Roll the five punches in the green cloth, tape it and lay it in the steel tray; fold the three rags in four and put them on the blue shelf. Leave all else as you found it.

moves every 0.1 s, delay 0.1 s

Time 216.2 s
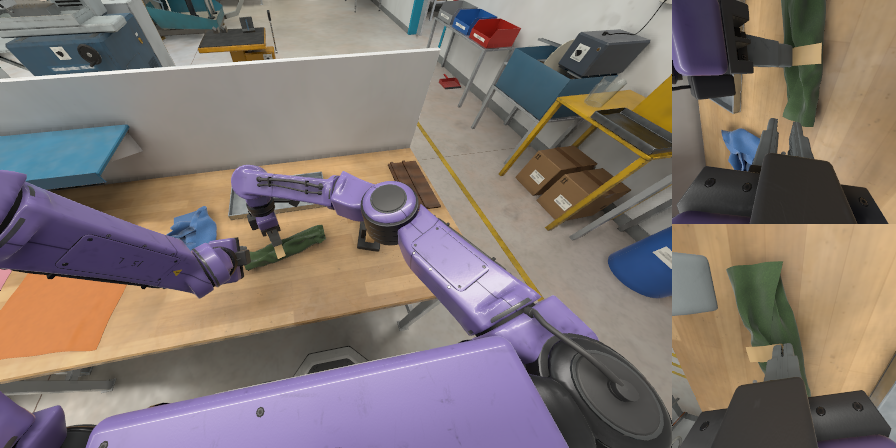C555 R455648336509598481460521589001e525577311 L437635320490582557515557420018e421512265 E490555

R500508501503500501500
R500507500
Re502506501
hold
hold
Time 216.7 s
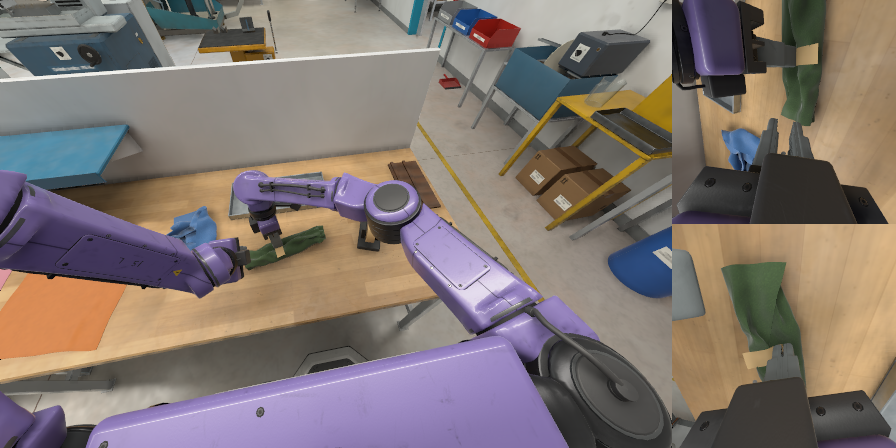C555 R455650336508598484459518590001e526578311 L437635320490582557515557420018e421512265 E490555

hold
hold
hold
hold
hold
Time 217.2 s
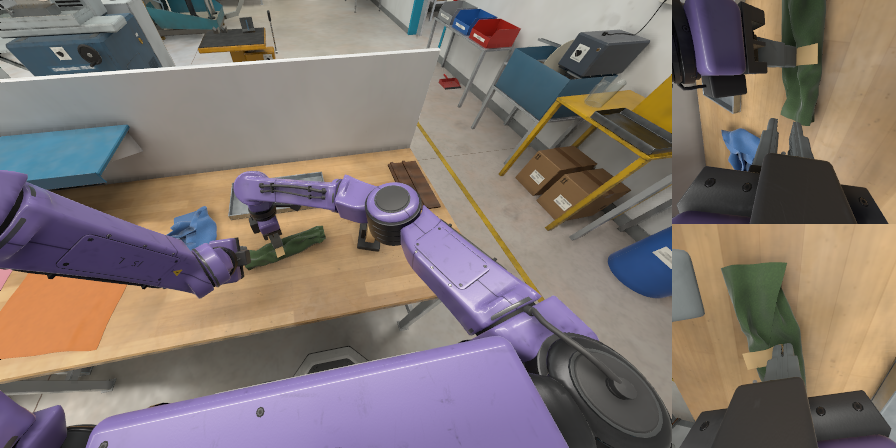C555 R455650336508598484460518590001e526578311 L437635320490582557515557420018e421512265 E490555

hold
hold
hold
hold
hold
hold
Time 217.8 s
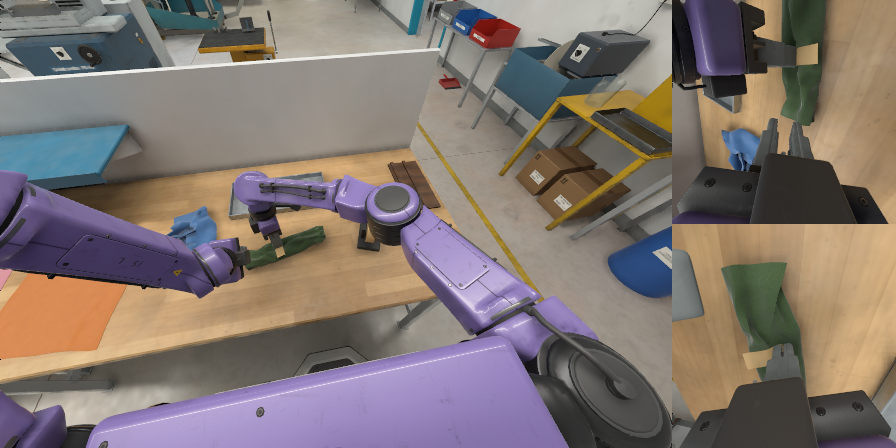C555 R455650336508598484460518590001e526578311 L437635320490582557515557420018e421512265 E490555

hold
hold
hold
hold
hold
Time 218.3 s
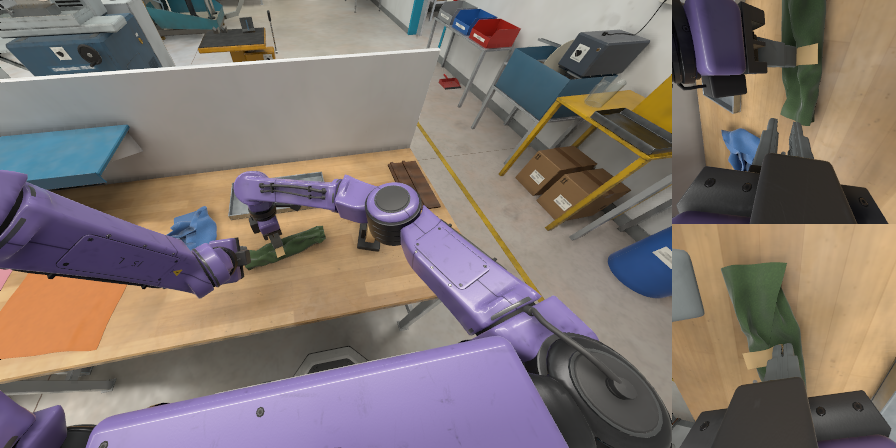C555 R455650336508598484460518590001e526578311 L437635320490582557515557420018e421512265 E490555

hold
hold
hold
hold
hold
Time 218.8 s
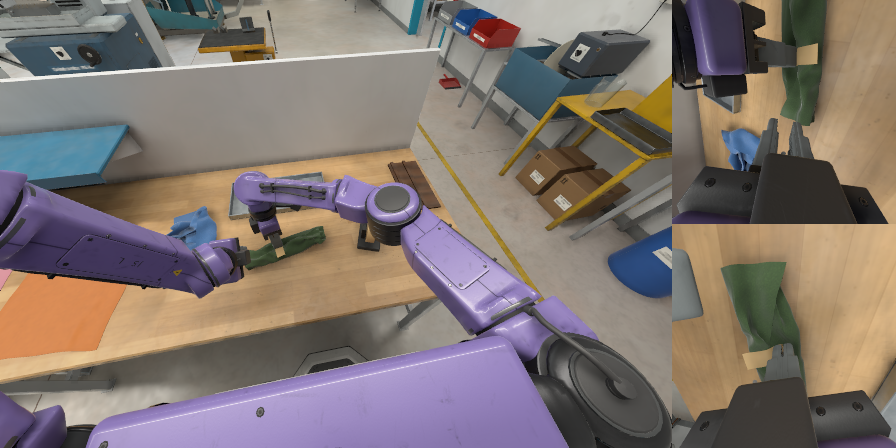C555 R455650336508598484459518590001e526578311 L437635320490582557515557420018e421512265 E490555

hold
hold
hold
hold
hold
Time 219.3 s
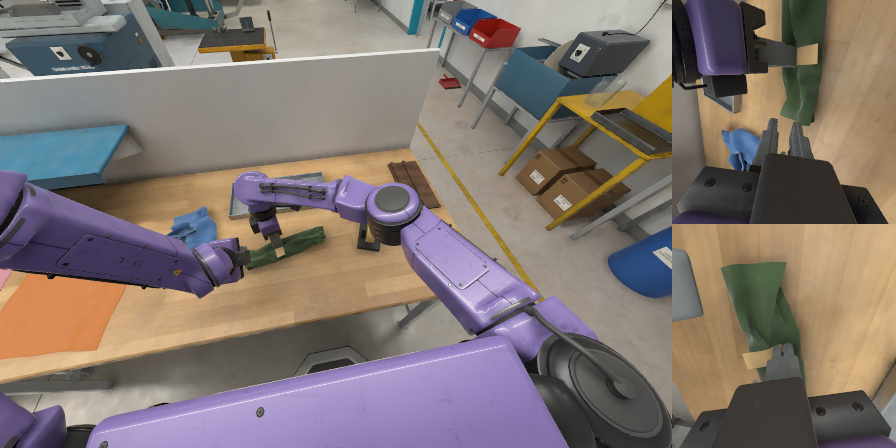C555 R455650336508598484459518590001e526578311 L437635320490582557515557420018e421512265 E490555

hold
hold
hold
hold
hold
hold
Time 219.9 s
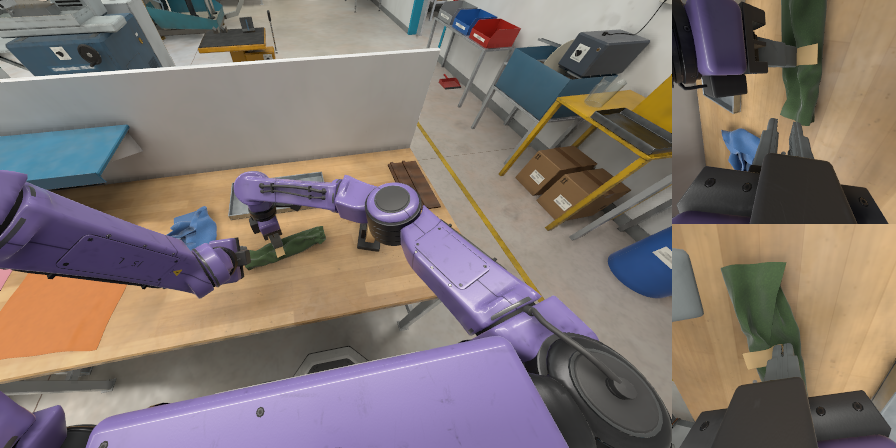C555 R455650336508598484459518590001e526578311 L437635320490582557515557420018e421512265 E490555

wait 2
R499499503500500501520
R498498505
R497496507
R497494507
R497488505
R499484503
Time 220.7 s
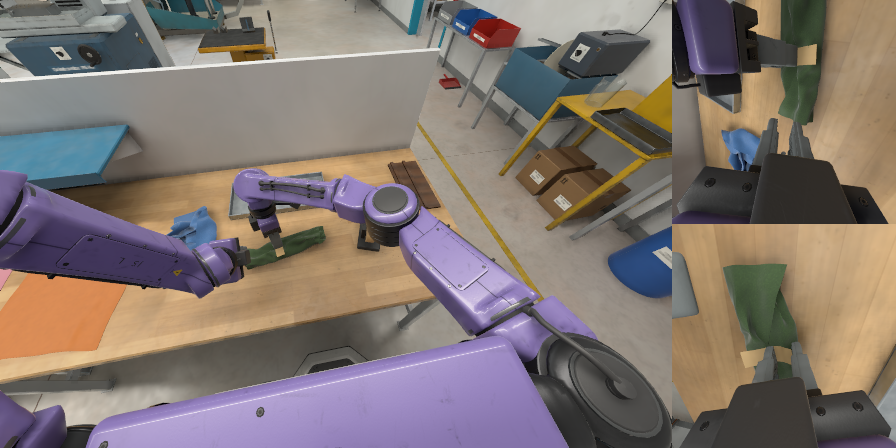C555 R454649338507598484459518590021e524578310 L437635320490582557515557420018e421512265 E490555

R499486501
R500491500
hold
hold
hold
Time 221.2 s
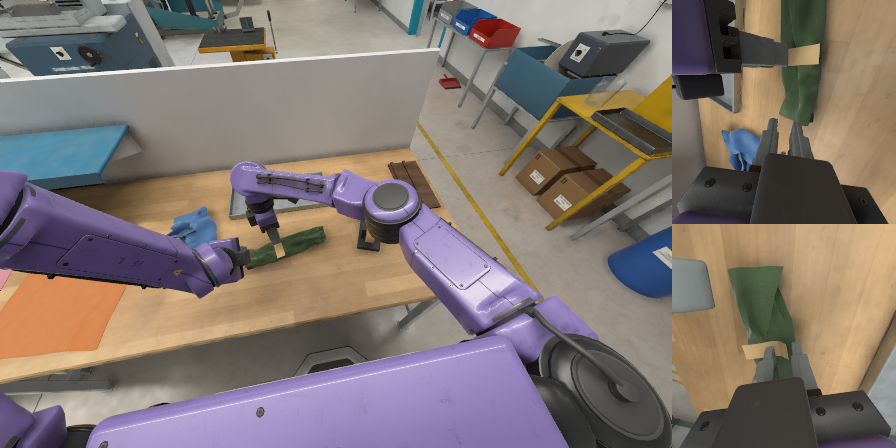C555 R454645338507598484459517590021e524576311 L437635320490582557515557420018e421512265 E490555

hold
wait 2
R501497499501500500522
R502493497503499501500
R504492493506499502500
R506493489509500503500
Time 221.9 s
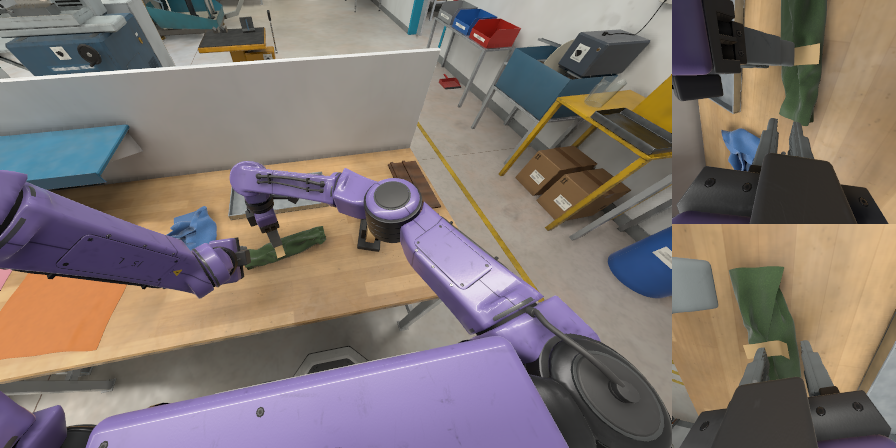C555 R454643337506599487459515590043e527574312 L437635320490582557515557420018e421512265 E490555

R507498485510500504500
R507501484510500505500
R506505487508500504500
R504507492505500503500
hold
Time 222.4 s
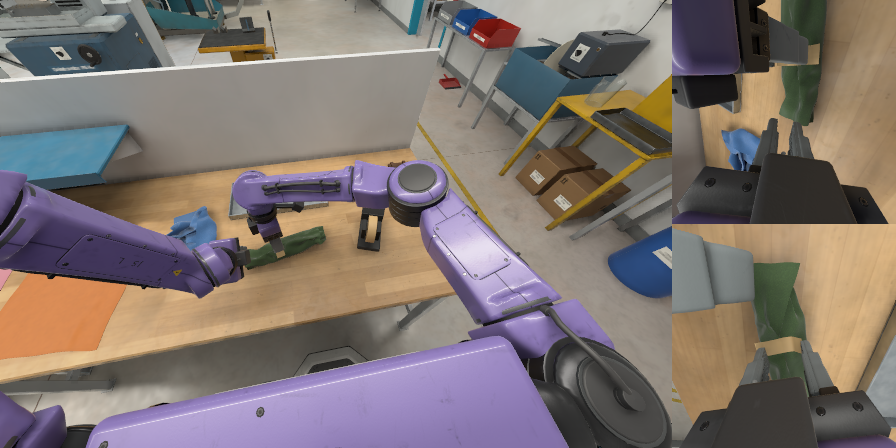C555 R456644333501600498458502591043e536569316 L437635320490582557515557420018e421512265 E490555

hold
hold
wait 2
R500501500
R500504500
R500506500e500505501
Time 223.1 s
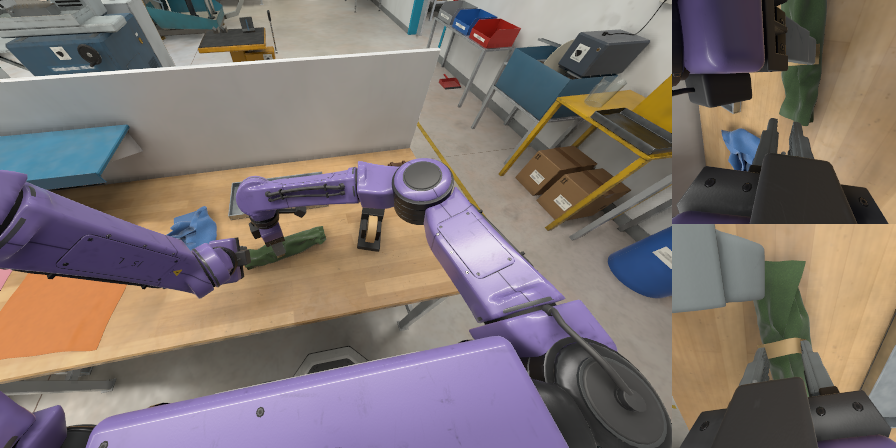C555 R457645332500600500458500591043e536570316 L437635320490582557515557420018e421512265 E490555

R500507500e499508500
R500507500
R500507500
R500507500501500500500
R500507499
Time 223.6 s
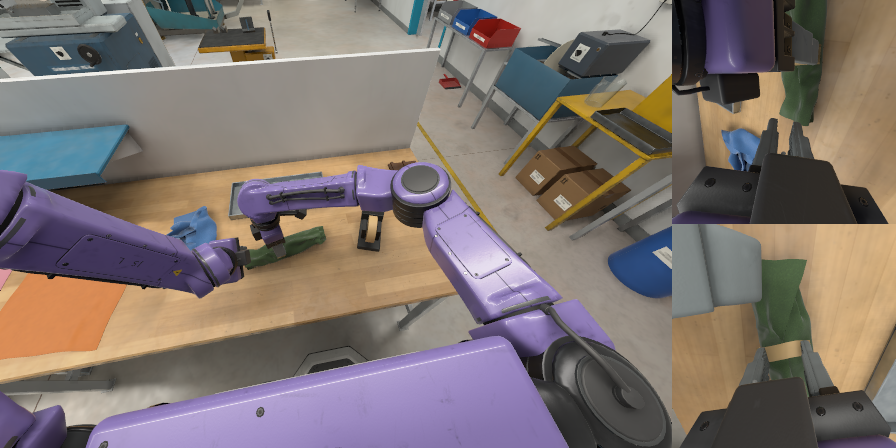C555 R457647332500600500458501591043e536572316 L437635320490582557515557420018e421512265 E490555

R500507499
R500507499
R500507500
R500507500
R500507500
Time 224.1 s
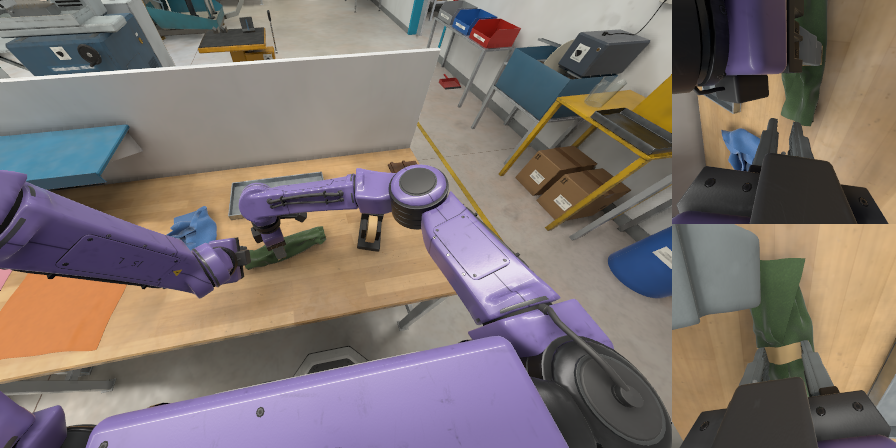C555 R457650332501600500458500591044e536573316 L437635320490582557515557420018e421512265 E490555

R500500500
hold
hold
R500500501
hold
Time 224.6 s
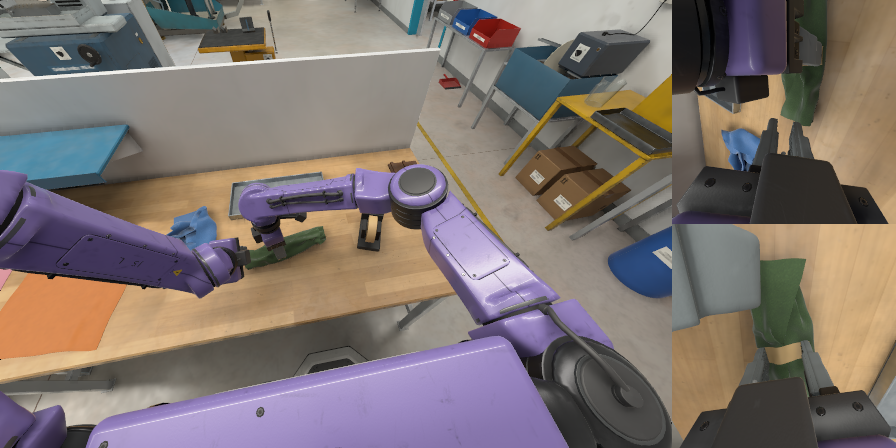C555 R457650332501600500458500591043e536572316 L437635320490582557515557420018e421512265 E490555

hold
hold
hold
hold
R500502500
hold
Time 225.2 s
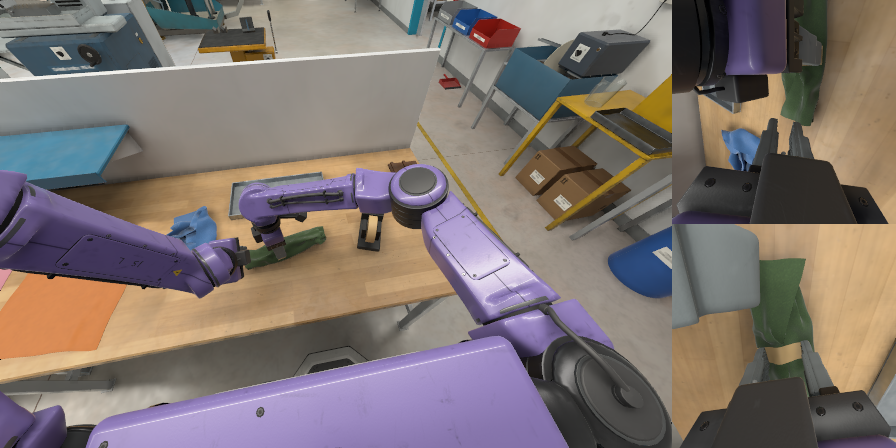C555 R457650332501600500458500591043e536572316 L437635320490582557515557420018e421512265 E490555

R500503500
hold
hold
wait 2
R500503501
hold
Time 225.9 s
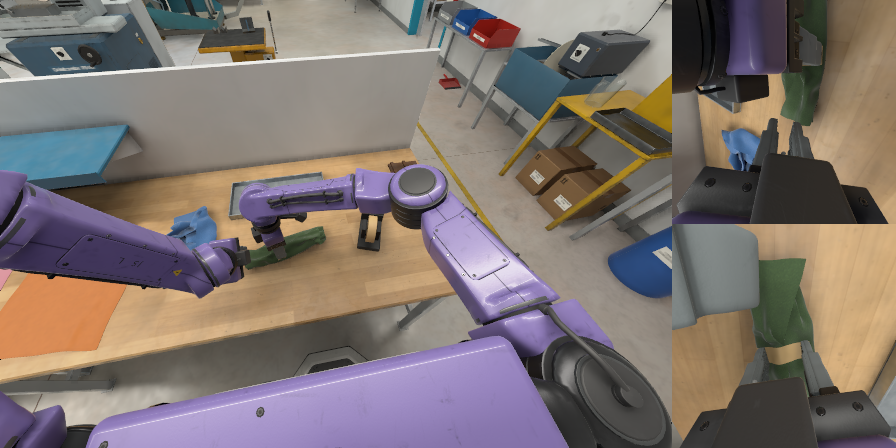C555 R457650332501600500458500591044e536573316 L437635320490582557515557420018e421512265 E490555

hold
R500504500
hold
hold
R500492501
R499485501500500501500
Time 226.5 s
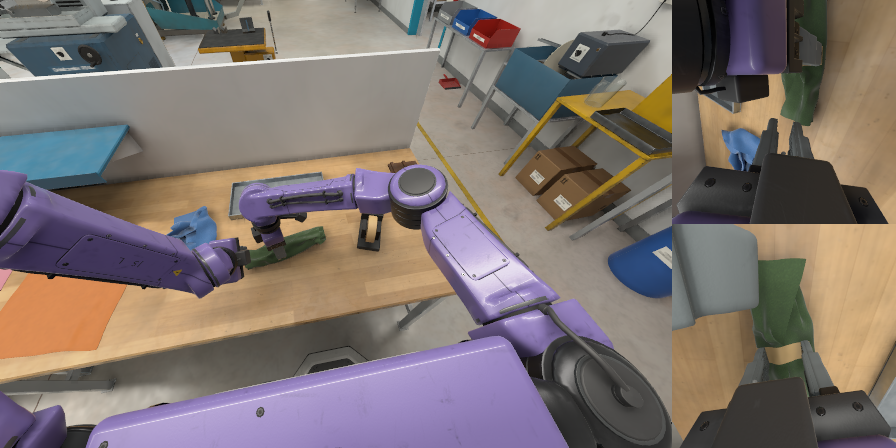C555 R457650332501600500458500591044e535572316 L436635320490582557515558420018e421512265 E490555

R499485501
hold
hold
hold
hold
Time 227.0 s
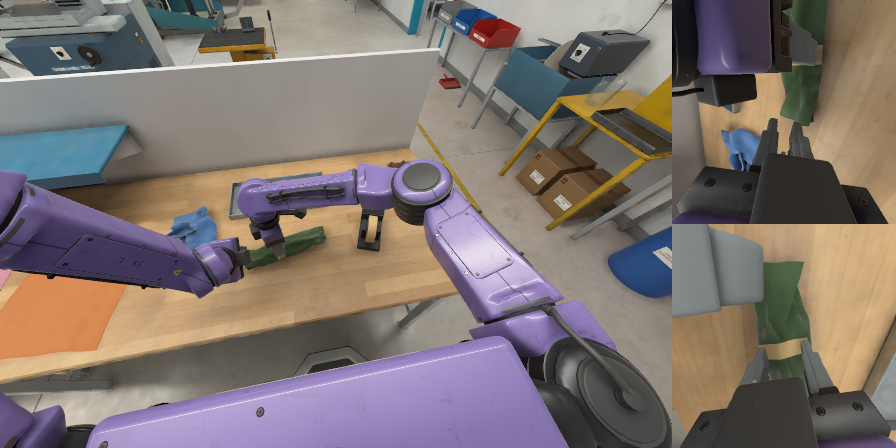C555 R456646332500600500458500591043e536570316 L437635320490582557515557420018e421512265 E490555

hold
R500499500500500500472
hold
hold
hold
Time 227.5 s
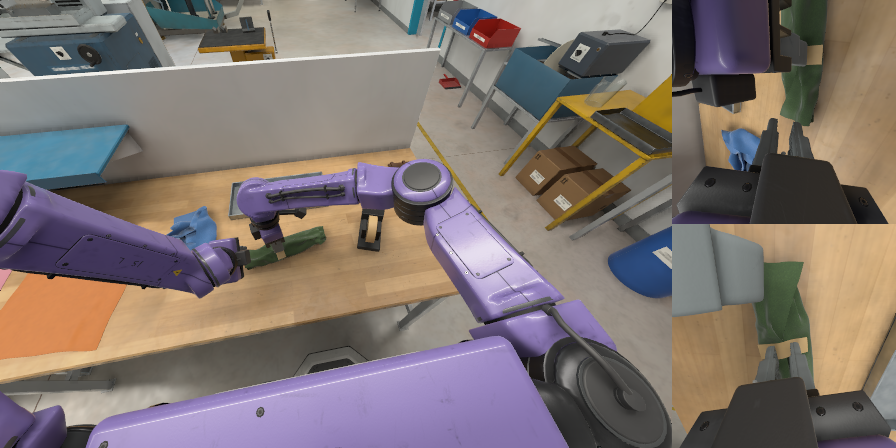C555 R456646332500600500458500591015e536570316 L437635320490582557515557420018e421512265 E490555

R500501500
R500502500
R501503500
R501505500
R500506500
R500507500
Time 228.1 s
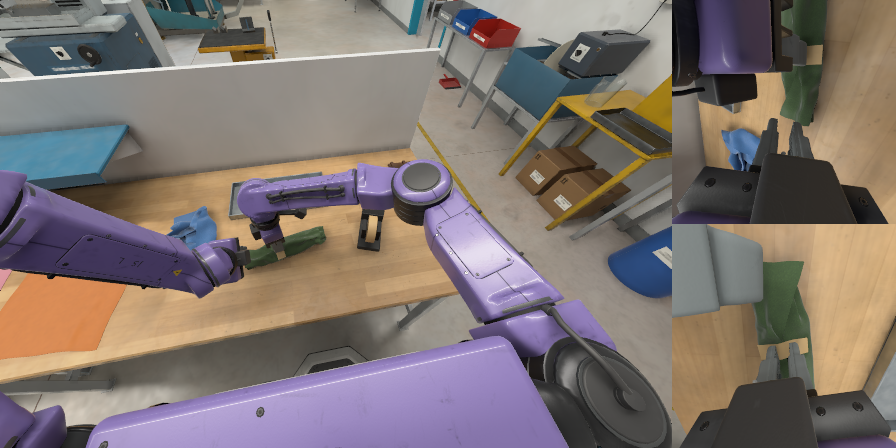C555 R457647332500600500458500591015e536570316 L437635320490582557515557420018e421512265 E490555

R500507500
R500507500
R500507500
R500507500
R500507500
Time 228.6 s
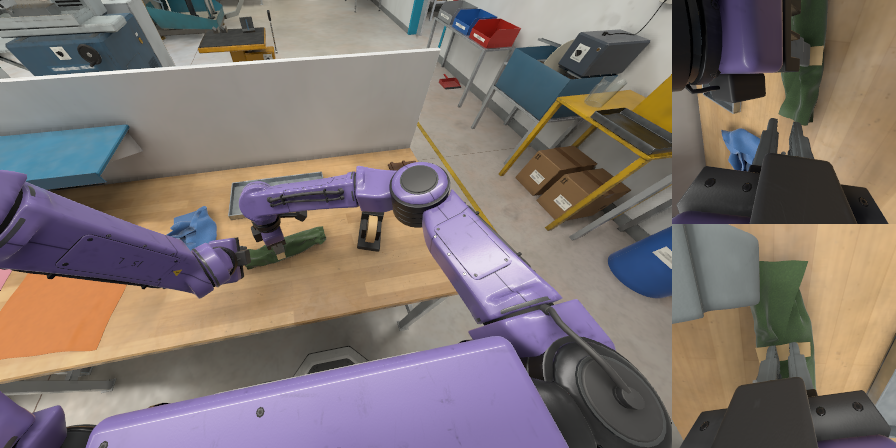C555 R456649332500600500458500591015e536571316 L437635320490582557515557420018e421512265 E490555

R500500500
hold
hold
hold
hold
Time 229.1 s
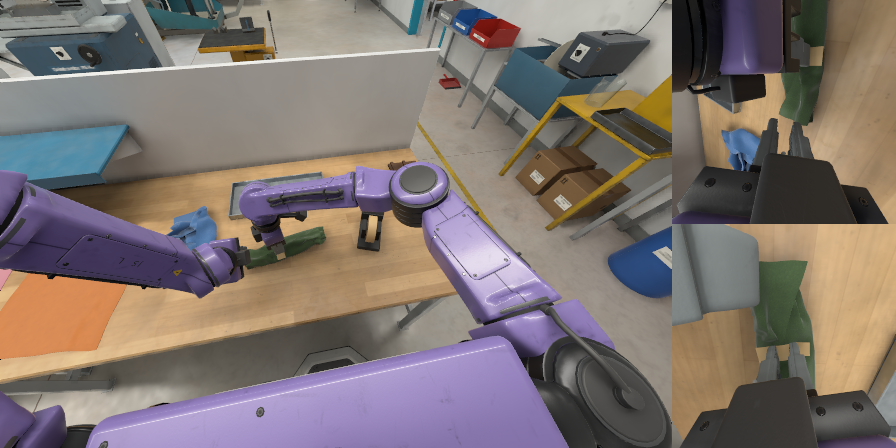C555 R456649332500600500458500591015e536571316 L437635320490582557515557420018e421512265 E490555

hold
hold
hold
R500502500
hold
R500503500
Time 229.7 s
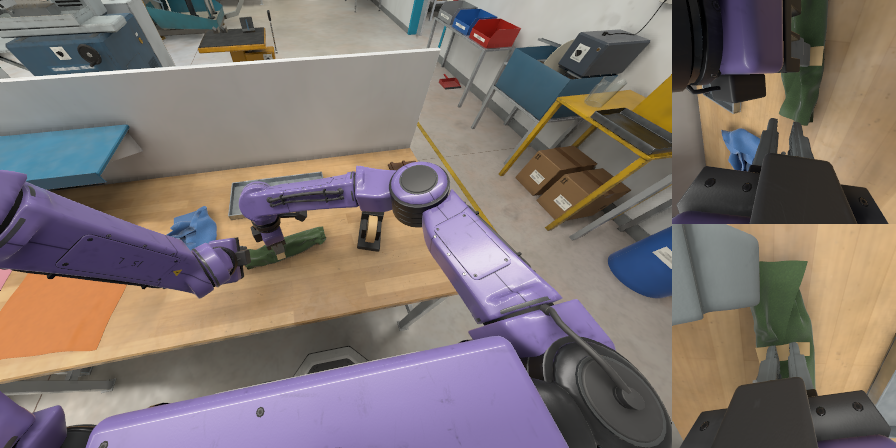C555 R456649332500600500458500591015e536571316 L437635320490582557515557420018e421512265 E490555

hold
hold
hold
hold
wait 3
R500491500
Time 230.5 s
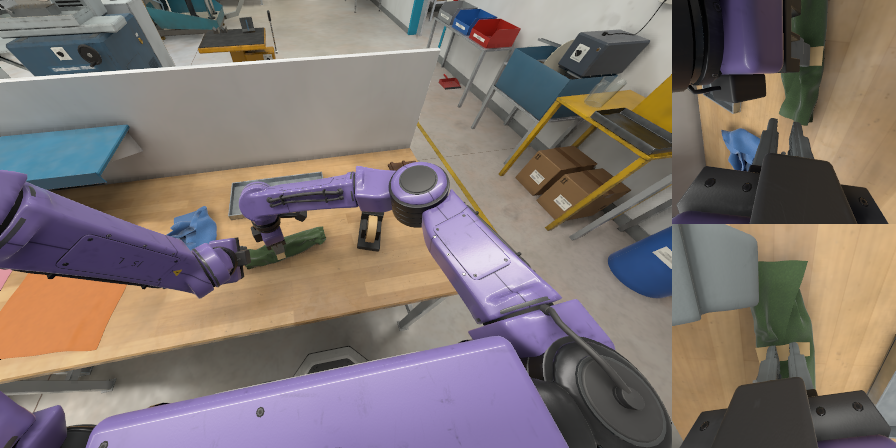C555 R456649332500600500458500591015e536571316 L437635320490582557515557420018e421512265 E490555

R500484500
R500484500
R500489500
hold
hold
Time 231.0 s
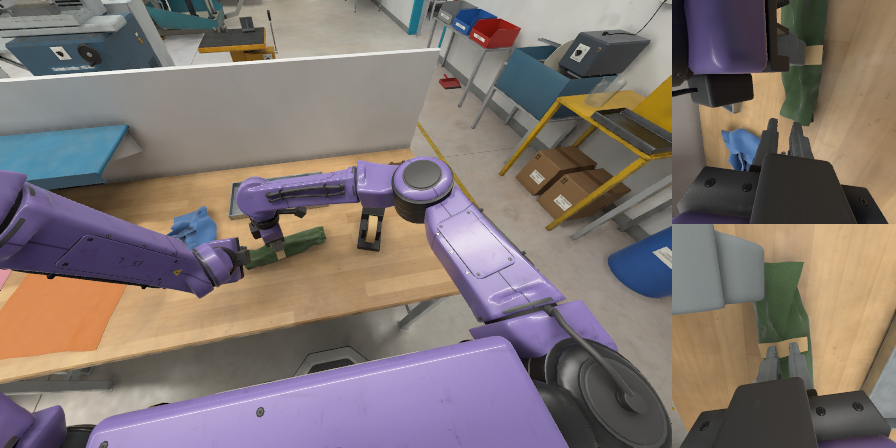C555 R456645332500600500458500591015e536568316 L437635320490582557515557420018e421512265 E490555

hold
hold
hold
Le486504500
Le474509499
Le464513498
